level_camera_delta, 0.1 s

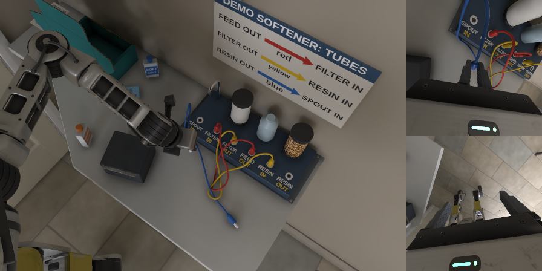R -43 736 -92, 0 100 0, 16 0 -99, 110. L -44 902 419, 31 92 24, 92 -23 -31, 15. Base. Camera 1005, 0 90 44, 100 0 0

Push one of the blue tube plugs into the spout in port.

R500500500 L505498551528507502486 B500500500
